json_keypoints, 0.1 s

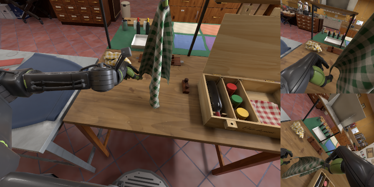R 510 -1 434, 3 -26 -97, 99 12 -1, 0, tips 19 41 125, 19 51 126, 7 45 63, -10 43 56, -22 42 51. L 512 80 159, 37 -64 -67, -86 -51 0, 12, tips 15 -28 125, 15 -66 125, 6 -43 74, -10 -40 66, -21 -39 59. Base. Head 8 50. Camera 99 12 529, 63 9 -77, 14 -99 0
{"right": {"points": [506.8, 30.2, 549.6, 500.2, -2.2, 433.8, 520.0, 0.3, 433.7], "thumb": [19.1, 41.3, 125.3], "index": [18.6, 51.2, 125.7], "middle": [6.6, 45.1, 62.5], "ring": [-10.1, 43.4, 55.8], "little": [-21.8, 41.6, 51.0]}, "left": {"points": [467.4, 157.0, 239.8, 498.6, 72.2, 159.4, 525.9, 88.2, 159.3], "thumb": [15.3, -27.9, 124.5], "index": [15.5, -65.6, 125.3], "middle": [6.5, -43.4, 73.9], "ring": [-9.6, -39.9, 66.0], "little": [-21.4, -39.3, 59.2]}, "base": [0.0, 0.0, 0.000], "head": [0.141, 0.873]}

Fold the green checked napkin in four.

{"right": {"points": [506.7, 30.0, 549.8, 500.1, -2.3, 434.0, 519.9, 0.2, 433.9], "thumb": [16.7, 60.1, 118.1], "index": [19.9, 32.7, 117.5], "middle": [6.6, 44.8, 63.1], "ring": [-10.2, 43.7, 55.5], "little": [-21.4, 41.6, 51.0]}, "left": {"points": [472.1, 155.9, 239.5, 503.4, 71.0, 159.0, 530.7, 87.0, 159.0], "thumb": [14.8, -27.5, 124.0], "index": [15.2, -66.5, 125.3], "middle": [6.4, -44.0, 73.4], "ring": [-9.6, -39.9, 65.9], "little": [-20.9, -39.7, 58.4]}, "head": [0.142, 0.873]}
